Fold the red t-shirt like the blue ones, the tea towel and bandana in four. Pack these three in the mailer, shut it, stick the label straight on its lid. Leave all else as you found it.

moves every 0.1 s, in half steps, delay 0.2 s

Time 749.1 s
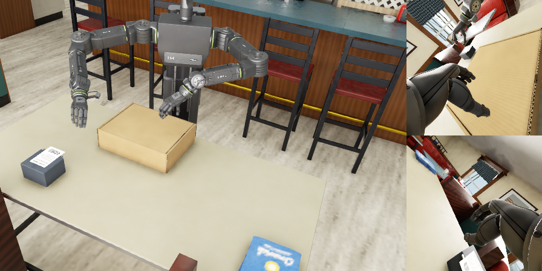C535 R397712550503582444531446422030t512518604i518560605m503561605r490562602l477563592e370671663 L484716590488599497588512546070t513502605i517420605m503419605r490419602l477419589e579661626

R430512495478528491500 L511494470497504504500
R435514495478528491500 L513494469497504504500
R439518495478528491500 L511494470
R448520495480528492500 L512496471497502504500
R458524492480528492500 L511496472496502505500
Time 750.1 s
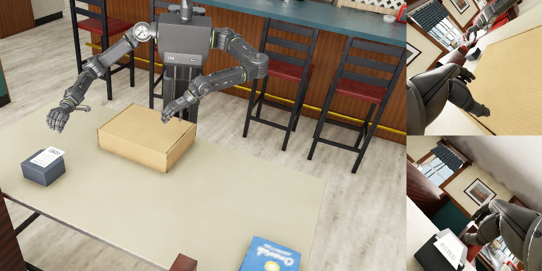C535 R373719546487563423495422437030t512518604i518560605m503561605r490562602l477563592e387711668 L487714577483598493589519542070t513502605i517420605m503419605r490419602l477419589e579663626

R505540497492512497500 L501498493
R506522499
hold
hold
hold
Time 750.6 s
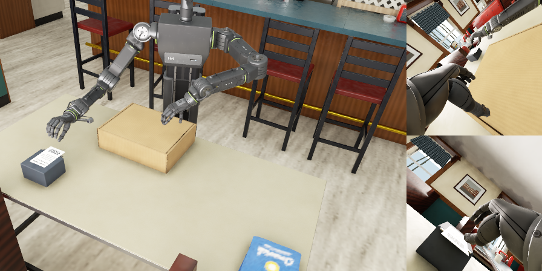C535 R373727544481558421487419444030t512518604i518560605m503561605r490562602l477563592e399720665 L487714574482598492589520540070t513502605i517420605m503419605r490419602l477419589e578664626

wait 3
R503496501
hold
R503496501
hold
hold
R503500501
R502504504
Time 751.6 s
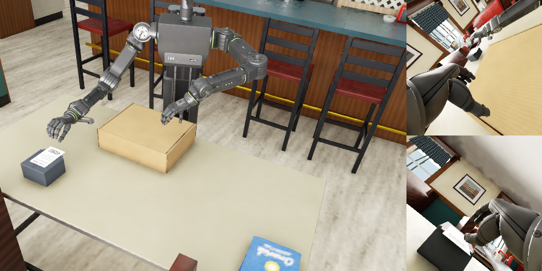C535 R373727544481558421487418444030t512518604i518560605m503561605r490562602l477563592e400720665 L487714574482598492589520540070t513502605i517420605m503419605r490419602l477419589e578664626

R502512504
R502520504
R504528503
R504532503
R500534500
R498534496
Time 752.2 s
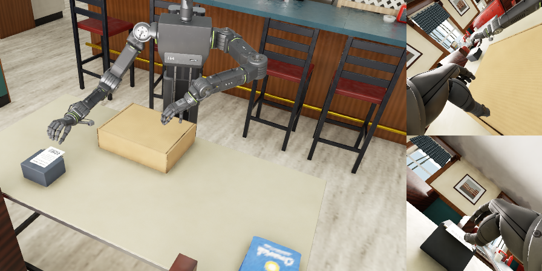C535 R373731544481558421487418444030t512518604i518560605m503561605r490562602l477563592e402721664 L487714574482598492589520540070t513502605i517420605m503419605r490419602l477419589e578664626

R495526487
R492518479
R490506476
R490502476
R493498481
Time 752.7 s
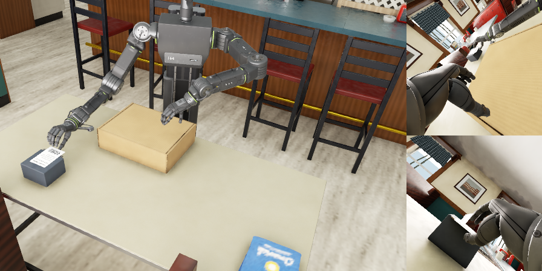C535 R372737542481558421487418444030t512518604i518560605m503561605r490562602l477563592e405720659 L487714574482598492589520540070t513502605i517420605m503419605r490419602l477419589e578664626

R495496487
R497496495
hold
hold
hold
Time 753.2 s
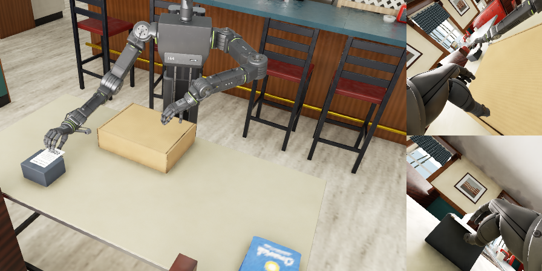C535 R370737538481558421487418444030t512518604i518560605m503561605r490562602l477563592e405718655 L487714574482598492589520540070t513502605i517420605m503419605r490419602l477419589e578664626

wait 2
R502500504t500504500i500495500m500494500r500495500l500495500
R503502505
Rt500504500i500495500m500494500r500495500l500495500
R504502507t500504501i500495500m500494500r500495500l500495500
R503502505t500503500i500495500m500494500r500495500l500495500
R504502507t500504500i500495500m500494500r500495500l500495500
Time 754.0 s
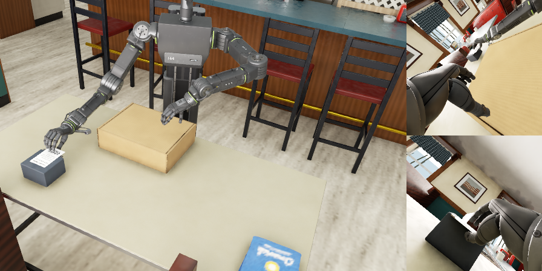C535 R370738539481558421487418444021t512522604i518555605m503555606r490556602l477558592e405718655 L487714574482598492589520540070t513502605i517420605m503419605r490419602l477419589e578664626

R503502505t500505500i500495500m500494500r500495500l500495500
R503502505i500495500m500494500r500495500l500495500
R503502505t500504500i500495500m500494500r500495500l500495500
Rt500505500i500494500r500495500l500495500
Rt500505500i500494500m500499499r500495500l500495500
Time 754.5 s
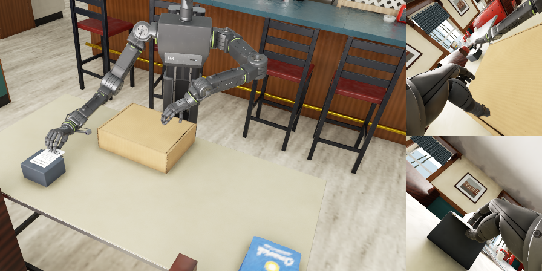C535 R371739539481558421487418444007t513527605i518548606m503546606r490549602l477550592e405719656 L487714574482598492589520540070t513502605i517420605m503419605r490419602l477419589e578664626

Rt500504499i500498499m500496498r500492500l500493500 L501500502
Rt501508497i499496498m501494497
R501500502t501509496i499496497r500496499
Rt501512496i499493497m501492497l500498500
Rt501512496r501496498
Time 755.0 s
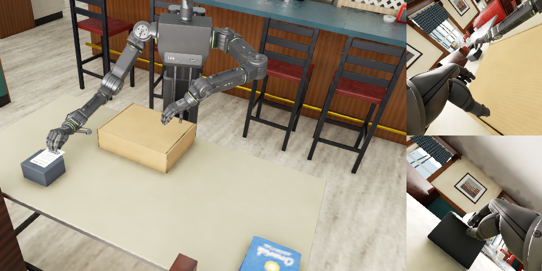C535 R371739540481557420487418444003t512530605i518545606m503546606r489542603l477542592e406719656 L487714574482598492589520540070t513502605i517420605m503419605r490419602l477419589e578664626

Ri500492498m500492497
Rt501512496i500492497m500491496r501496498
hold
hold
R499504503
R499502503
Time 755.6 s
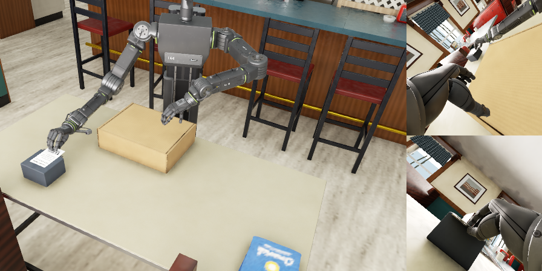C535 R371738540480557420487418445000t512532604i518544605m502545607r489542603l477540592e406719656 L487714574482598492589520540070t513502605i517420605m503419605r490419602l477419589e578664626

R498500501
R498496501
R499492498
R499488498
R499484498
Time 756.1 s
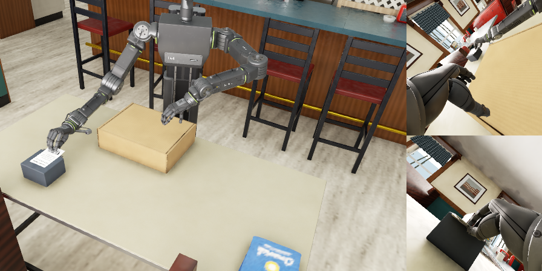C535 R371738539481557420487418444000t513533604i518543605m502544606r490542602l477540592e405719656 L487714574482598492589520540070t513502605i517420605m503419605r490419602l477419589e578664626

R499482498
R499482498t501512496m501495498
R499482498
R499480498
R499480498
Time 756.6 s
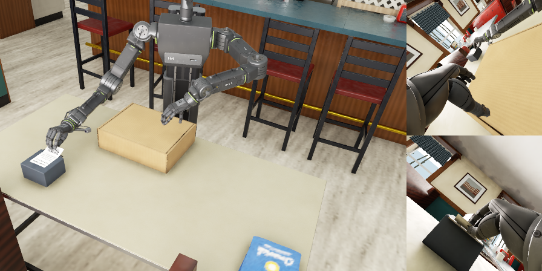C535 R370736539481558421487418444000t513533604i518543605m502542606r490540602l477540592e404718656 L487714574482598492589520540070t513502605i517420605m503419605r490419602l477419589e578664626

R499482498
R499482498i499492497
R500482500
R500484500
R500486500
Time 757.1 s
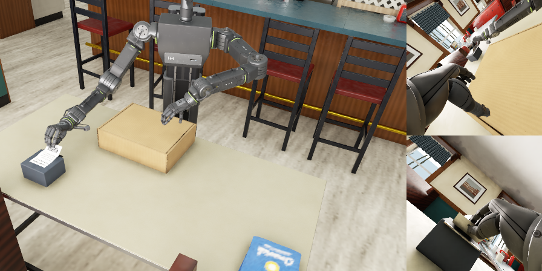C535 R370732538481558421487418444000t513534604i519543605m503542606r490539601l477540592e402717656 L487714574482598492589520540070t513502605i517420605m503419605r490419602l477419589e578664626

hold
hold
hold
R502496504
hold
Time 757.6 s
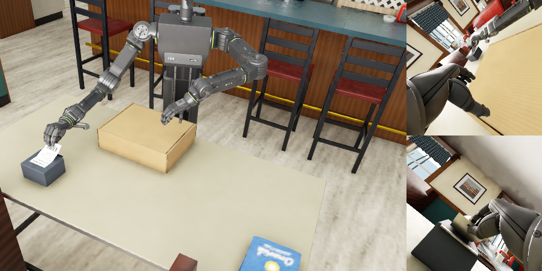C535 R370730537481558421487418444000t513534604i519543605m503542606r490539601l477540592e402716656 L487714574482598492589520540070t513502605i517420605m503419605r490419602l477419589e578664626

hold
hold
hold
hold
Rt500510496i498491496r500501500
R502498504
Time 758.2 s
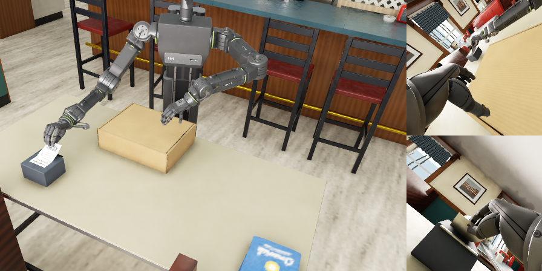C535 R370730537481558421487418444000t513534604i519543605m503542606r490539601l477540592e402716656 L487714574482598492589520540070t513502605i517420605m503419605r490419602l477419589e578664626

R502498504
hold
hold
R501494502
R501492502
R500486500
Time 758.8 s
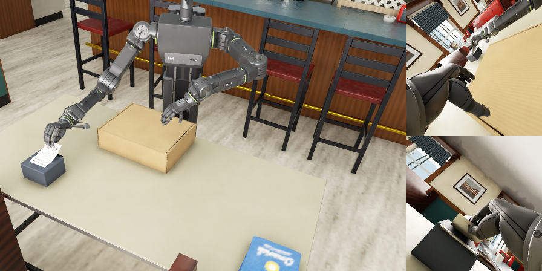C535 R370730538481558421487418444000t512534604i517543605m503542606r490539601l477540592e401716656 L487714574482598492589520540070t513502605i517420605m503419605r490419602l477419589e578664626

R501480497
R500474496
R499470494
R497468495
R498468496
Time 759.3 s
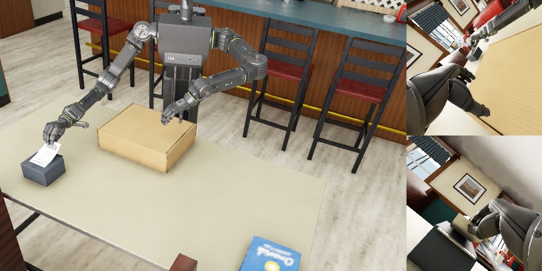C535 R369728537481558421487418444000t512534604i517543605m503542606r490540601l477540592e400715656 L487714574482598492589520540070t513502605i517420605m503419605r490419602l477419589e578664626

R498468496
R499468498
R499466498
R501466497
R502468499
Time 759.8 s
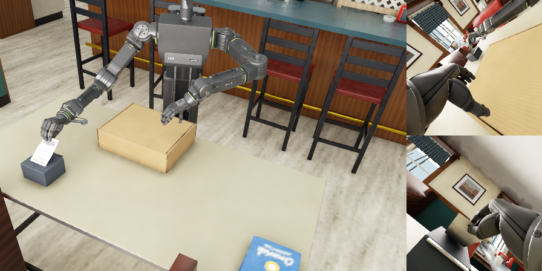C535 R368722535481558421487418444000t512534604i517543605m503542606r490540601l477540592e397712656 L487714574482598492589520540070t513502605i517420605m503419605r490419602l477419589e578664626

R503466501
R504466503
R505466506
R508468507
R510470511
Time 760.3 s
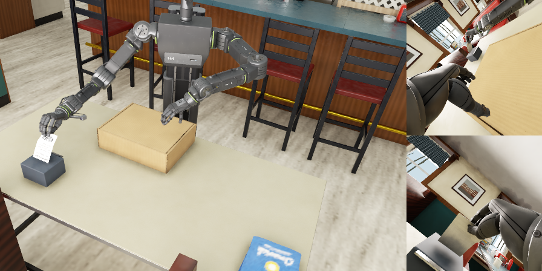C535 R368716535481558421487418444000t512534604i517543605m503542606r490540601l477540592e395711656 L487714574482598492589520540070t513502605i517420605m503419605r490419602l477419589e578664626

R511472512e487496509
R511476512e487496509
R510482511e490498507
R508488507e495498503
Re497498499
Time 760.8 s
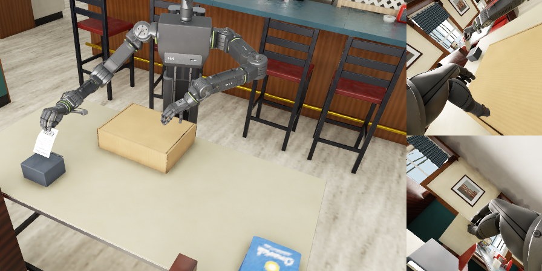C535 R370710537481558421487418444000t512534604i517543605m503542606r490540601l477540592e391710659 L487714574482598492589520540070t513502605i517420605m503419605r490419602l477419589e578664626

hold
hold
hold
R507494505 Lt500499500i500503500m500503500r500504500l500502501
R513490512 L501500502500502500500t500493500i500508500m500509500r500509500l500507503
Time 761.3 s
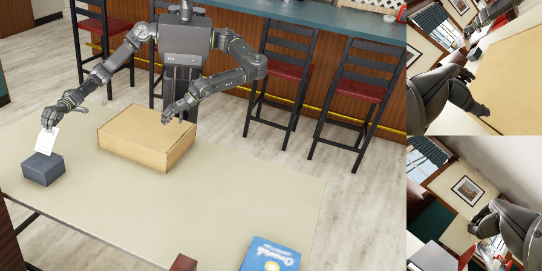C535 R371710537481558421487418444000t512534604i517543605m503542606r490540601l477540592e391710659 L487714574482598492589520540070t513502605i517420605m503419605r490419602l477419589e578664626

R524486521 L497500499500504500500t500490500i500512500m500512500r500513500l500511502
R533480530 L496502497502506499500t499490499i500512500m500512500r500513500l500511502
R546476537 L494502496501506497500t499491499i500512500m500512500r500512500l500512500
R553472543 L493502495503506496500t500490500i500505500m500505500r500505500l500504500
R558470544499502498500 L490502494503508496500t500494500i501505500m500505500r500504500l500504500
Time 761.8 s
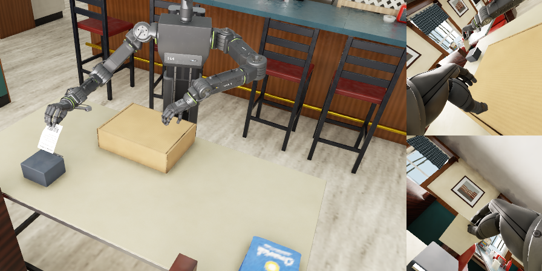C535 R375707541481558421487418444000t512534604i517543605m503542606r490540601l477540592e390711663 L487715573482598493590519538044t513491604i517434605m503433605r490435602l477432592e577665625

R561472545e502518530 L490502494503508496500m500503500l500502500
R561474545 L492504493502508495500t500497500l500503500
R564478546 L493504495502508495500i500502500m500501500
R566482545 L493502495502508495500t501490498i499505499m500502499
R567486544 L491502496503508496500t500499500i500501500m500501500
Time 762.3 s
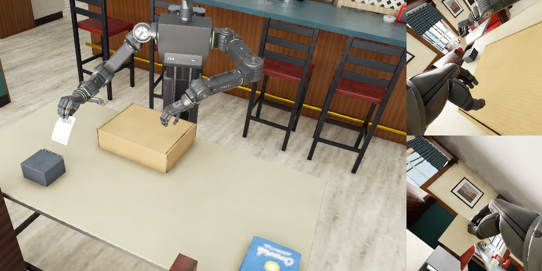C535 R385702549480558421485418444000t512534604i517543605m503542606r490540601l477540592e390715668 L485716572485599495593516534033t513484604i518439605m503439605r490438602l477437592e574666624

R569490543 L493502495503508496500t499500500i500499500
R570494541 L493502495503508496500t499503501
R570494541 L493502495500506496500
R571494538 L493502495500506496500
R573496537 L494502496501506497500
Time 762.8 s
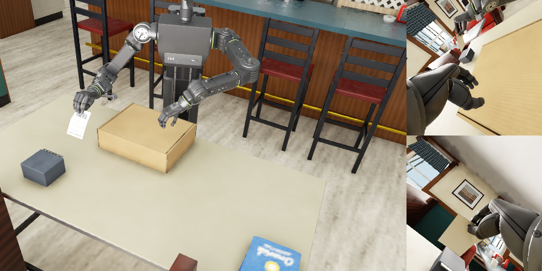C535 R400700558480558421485418444000t512534604i517543605m503542606r490540601l477540592e395721674 L483716570488599498595512529030t512482605i518440605m503440605r490438602l477437592e569668622

R574496534e534524505 L494502496503506496500
R573496533t500509496i499491496r500501500e536522504 L494502496503506496500
R573496533e538522503 L495502496
R573496533e541524501 L494502496501506497500
R575496533e543524501 L494502496501506497500
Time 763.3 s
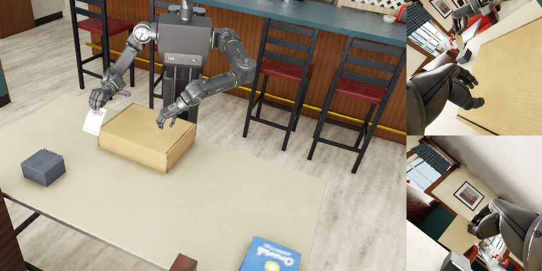C535 R413700564480558421485418444000t512534603i517543605m503542606r490540601l477540592e400725676 L481717569490600500596510525030t512482605i518440605m503440605r490438602l477437592e565668621

R575496533e545524500 L494500496500506496500
R574498532500502500500e547522501 L494500496502506495500
R573498533e547522501 L495500496503506496500
R573498533 L496502497503506496500
R574498534 L494502496501506497500
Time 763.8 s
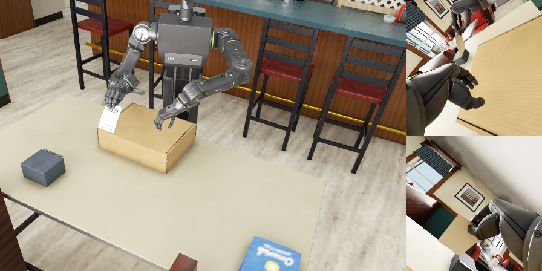C535 R427699570480558421485418444000t512534603i517542605m503542606r490540601l477540592e408730677 L480718568493600501597507521030t512482605i518440605m503440605r490438602l477437592e561669620

R572498535 L494502496501506497500
R571500538 L492500497501506497500
R571504538499500498500 L492502497501506497500
R569510539 L494502496502506495500
R566518538e547514526 L494502496502506495500
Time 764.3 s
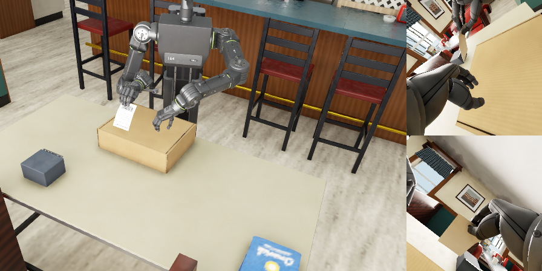C535 R441699577479558421485418444000t512534603i517542605m503542606r490540601l477540592e419734678 L479718567495600503598504517030t512482605i518440605m503440605r490438602l477437592e557669620

R565524539e531510525 L494502496502506495500
R562528538e511504517 L493502495501506497500
R557530536e506504517 L492502497501506497500
R549530531e509504518 L494500496
R537524524e506502512 L495500498501504497500
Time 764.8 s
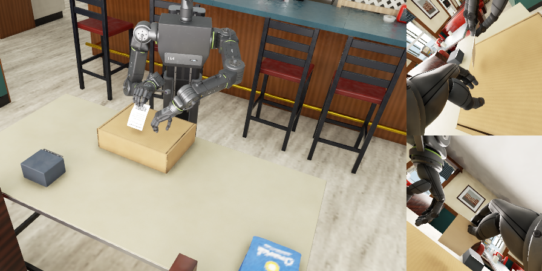C535 R454704584479558421484418445000t512534603i517542605m503542606r490540601l477540592e427737683 L477719566498600505599501513030t512482605i518440605m503440605r490438602l477437592e552670619

R527516518e500500504
R514508511e495500498
hold
hold
hold
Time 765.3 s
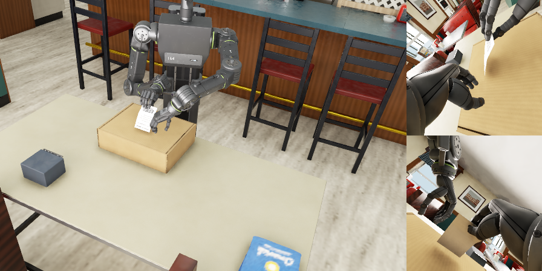C535 R461708588479558421484418445000t512534603i517542605m503542606r490540601l477540592e427737685 L476719565499600505599500511030t512482605i518440605m503440605r490438602l477437592e548670619

hold
hold
R501500502
R500502500
hold
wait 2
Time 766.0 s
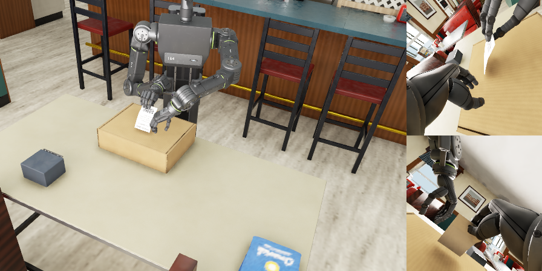C535 R461708588480558421484418445000t512534603i517542605m503542606r490540601l477540592e427737685 L476719565499600505599500511030t512482605i518440605m503440605r490438602l477437592e548670619

Rt500509497
R502502504
R502508504500502500500
R503514505
R504518507
R505520511
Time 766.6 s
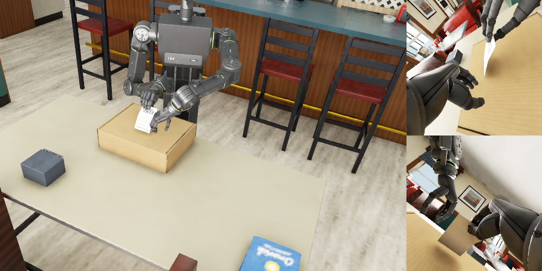C535 R461709588479558421484418445000t512534603i517542605m503542606r490540601l477540592e427737685 L476719565499600505599500511030t512482605i518440605m503440605r490438602l477437592e548670619

R506520512
R506520517
R506518517
R507518519
R508520516
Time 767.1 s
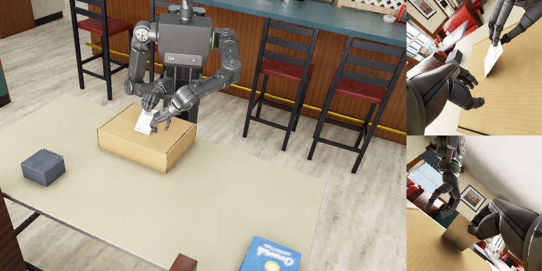C535 R462713590479558421484418445000t512534603i517542605m503542606r490540601l477540592e428737689 L476719565499600505599500511030t512482605i518440605m503440605r490438602l477437592e548670619

R508522516
R507520514
R506522512
R505522513
R505522513
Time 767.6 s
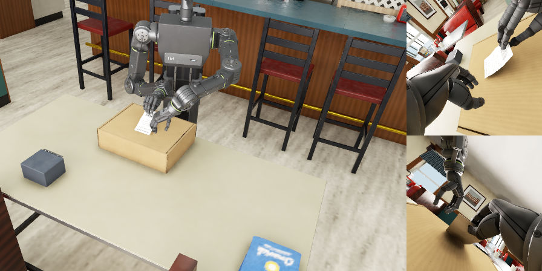C535 R463718593479558421484418445000t512534603i517542605m503542606r490540601l477540592e427737693 L476719565499600505599500511030t512482605i518440605m503440605r490438602l477437592e548670619

R505522513
R505522511
R505522511
R505520509
R504516507
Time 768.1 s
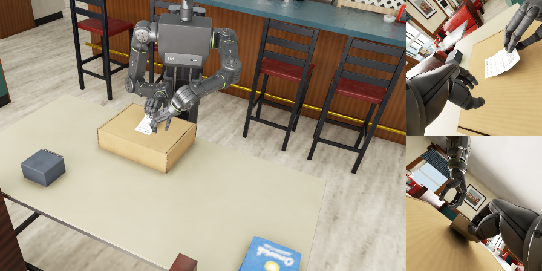C535 R464722595479558421484418445000t512534603i517542605m503542606r490540601l477540592e427737696 L476719565499600505599500511030t512482605i518440605m503440605r490438602l477437592e548670619

R503510505
hold
hold
hold
hold
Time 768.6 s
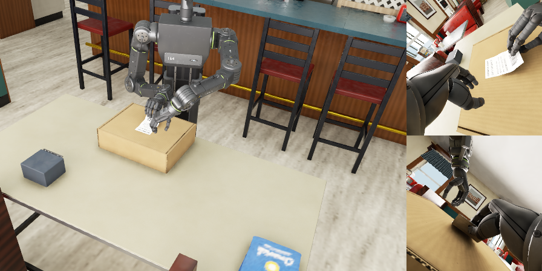C535 R464724595479558421484418445000t512534603i517542605m503542606r490540601l477540592e427737697 L476719565499600505599500511030t512482605i518440605m503440605r490438602l477437592e548670619

L498498505
L493498508
L484500513
L475500517
R501498502500502500500 L466502522
L460504527
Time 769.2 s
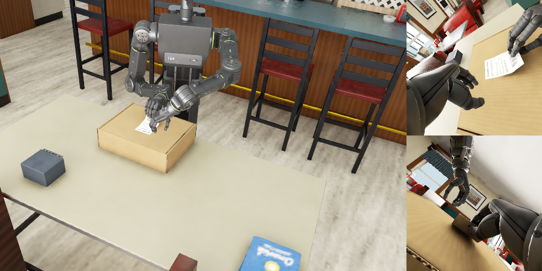C535 R464725595479558421484418445000t512534603i517542605m503542606r490540601l477540592e427737697 L475719566499600505599500511030t512482605i518440605m503440605r490438602l477437592e548670619

R503498501 L457504531
R503500501500502500500 L457506531e479496499
L458508532
R504500503500502500500 L460510532
L461514533
